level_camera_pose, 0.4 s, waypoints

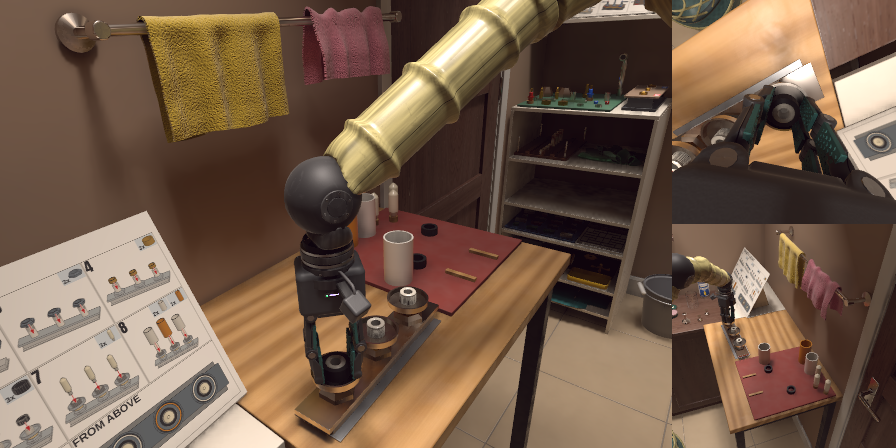R -25 400 459, 0 100 0, -99 0 -14, 36. Camera 1315, -2 41 91, 100 6 0
R494600365500600500401500486036

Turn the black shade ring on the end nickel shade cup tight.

R494599365500600500400500501025
